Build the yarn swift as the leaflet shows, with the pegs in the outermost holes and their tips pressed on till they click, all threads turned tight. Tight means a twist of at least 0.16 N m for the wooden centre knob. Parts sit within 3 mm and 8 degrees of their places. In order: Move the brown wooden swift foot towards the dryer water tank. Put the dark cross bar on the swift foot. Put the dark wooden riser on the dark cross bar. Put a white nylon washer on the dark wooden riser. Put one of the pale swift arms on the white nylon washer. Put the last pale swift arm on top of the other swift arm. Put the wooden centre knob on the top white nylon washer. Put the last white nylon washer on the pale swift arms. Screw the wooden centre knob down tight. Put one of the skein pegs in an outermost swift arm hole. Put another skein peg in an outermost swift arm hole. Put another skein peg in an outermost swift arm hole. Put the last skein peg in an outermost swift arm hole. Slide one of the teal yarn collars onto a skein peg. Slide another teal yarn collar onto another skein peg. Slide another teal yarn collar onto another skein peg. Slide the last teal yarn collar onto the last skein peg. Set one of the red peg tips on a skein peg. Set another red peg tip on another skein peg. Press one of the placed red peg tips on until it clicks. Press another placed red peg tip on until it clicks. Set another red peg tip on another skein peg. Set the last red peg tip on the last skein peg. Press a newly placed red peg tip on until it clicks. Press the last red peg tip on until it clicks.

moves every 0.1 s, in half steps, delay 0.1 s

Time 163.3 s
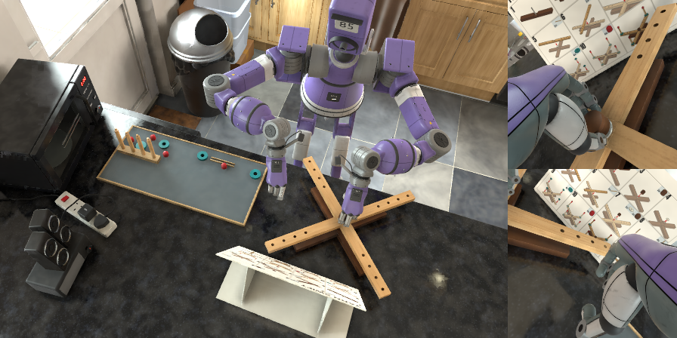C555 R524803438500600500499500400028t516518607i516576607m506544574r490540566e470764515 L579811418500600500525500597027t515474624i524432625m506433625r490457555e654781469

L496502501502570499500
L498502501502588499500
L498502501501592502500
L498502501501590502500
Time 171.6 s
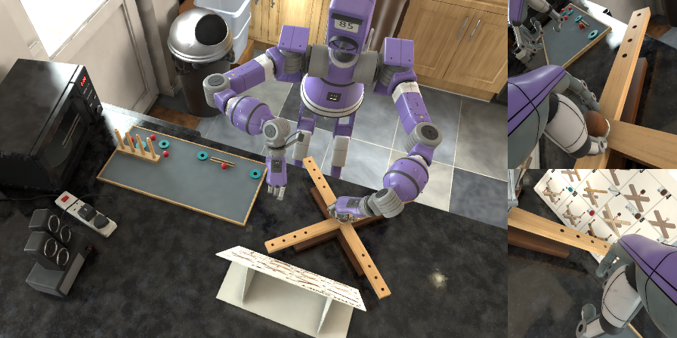C555 R524803438500600500499500400028t516518607i516576607m506544574r490540566e470764516 L579813418501600500591499458038t514479624i524426625m506426625r490459558e641767464

L503500500500402500500
L500498500500408503500
L498500501500412503500e547464518
Re500492500 L498498501500416503500r500500501
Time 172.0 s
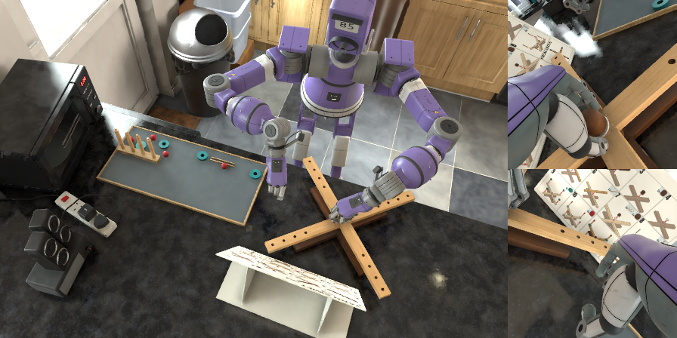C555 R524803438500600500499500400028t516518607i516576607m506544574r490540566e470764515 L579813418502600501597498526040t515481624i524426625m506426625r490460565e658764468

L500498503500416503500e512472506
L500500500498412501500
L499500498500408500500
L497498500500402500500
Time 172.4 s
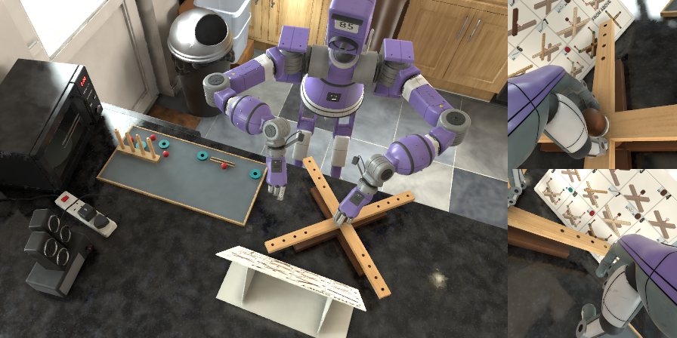C555 R524803438500600500499500400028t516518607i516576607m506544574r490540566e470763516 L579813418501600501562498579040t515481624i524426625m506426625r490460566e661758470

L498500501500398500500
L500500500500396500500e423492479
L500500500499394498500
L499500498500394497500
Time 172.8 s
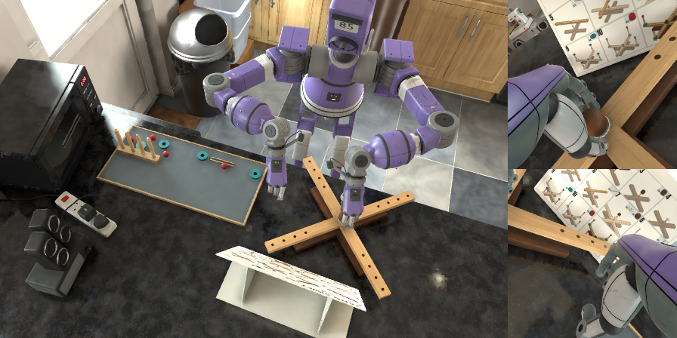C555 R524803438500600500499500400028t516518607i516576607m506544574r490540566e470763516 L579813418498600501490498600040t515481624i524426625m506426625r490460566e649756466

L498502501502392499500e399508489
L500502503502396499500e400490498
L500500503502394499500t500498500i499503500m500502500e397488505
L500500503502396499500t500495500i499505500m500504500e398496509
